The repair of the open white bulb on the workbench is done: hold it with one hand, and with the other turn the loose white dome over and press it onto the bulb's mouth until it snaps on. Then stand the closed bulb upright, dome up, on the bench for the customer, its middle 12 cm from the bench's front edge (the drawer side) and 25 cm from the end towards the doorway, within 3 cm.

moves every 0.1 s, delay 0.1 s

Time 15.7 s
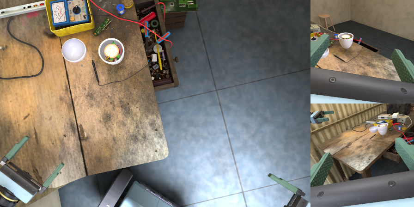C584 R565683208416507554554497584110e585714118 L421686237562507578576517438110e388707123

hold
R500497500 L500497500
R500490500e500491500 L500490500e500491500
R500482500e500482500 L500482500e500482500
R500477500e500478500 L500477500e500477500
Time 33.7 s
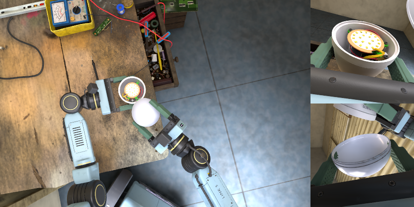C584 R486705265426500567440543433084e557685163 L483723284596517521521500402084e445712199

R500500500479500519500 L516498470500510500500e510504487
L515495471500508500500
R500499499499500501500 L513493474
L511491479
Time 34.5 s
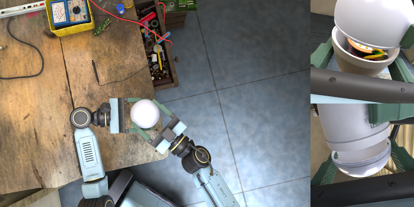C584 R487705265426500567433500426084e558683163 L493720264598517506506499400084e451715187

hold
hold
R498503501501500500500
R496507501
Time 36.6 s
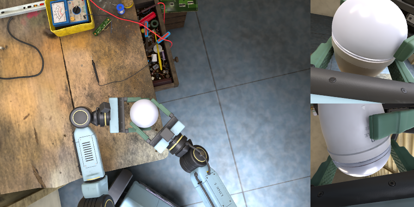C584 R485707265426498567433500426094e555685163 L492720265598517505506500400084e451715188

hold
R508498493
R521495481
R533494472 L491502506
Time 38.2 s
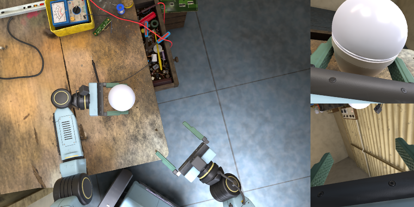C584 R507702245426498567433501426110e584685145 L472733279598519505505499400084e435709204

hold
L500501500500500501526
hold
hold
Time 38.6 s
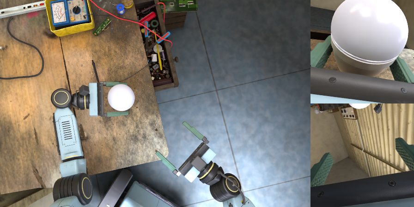C584 R508702245426498567433501426110e584685145 L472733279598520505505500400098e435709204

hold
L493499499
L480496499
L468493499
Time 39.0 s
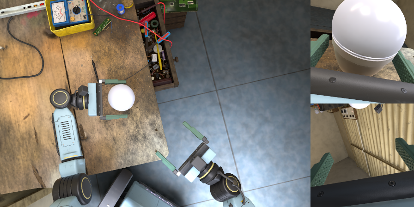C584 R508702245426498567433501426110e584685145 L470733279598520505505500400110e434709204

L462491498
L460490498e468497499
L459489498e461495497
L469491498e470495498
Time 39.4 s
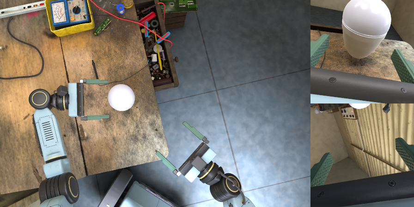C584 R508702245426498567433501426110e584685145 L454729278598520505505500400110e424708205

L486495499e486497499
hold
hold
hold
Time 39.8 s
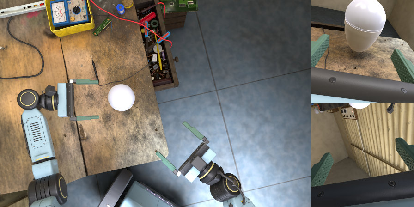C584 R508702245426498567433501426110e584685145 L448727278598520505505500400110e416707204

L500500500
hold
hold
hold
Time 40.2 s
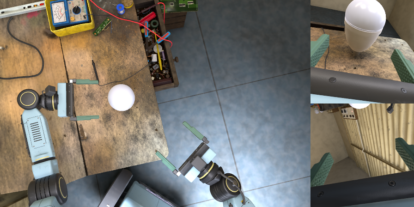C584 R508702245426498567433501426110e584685145 L448727278598520505505500400110e416707204

hold
hold
hold
hold
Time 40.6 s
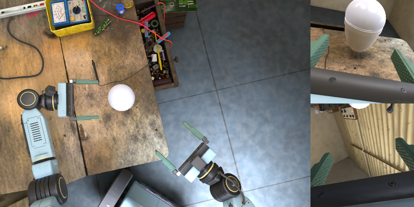C584 R508702245426498567433501426110e584685145 L448727278598520505505500400110e416707204

done
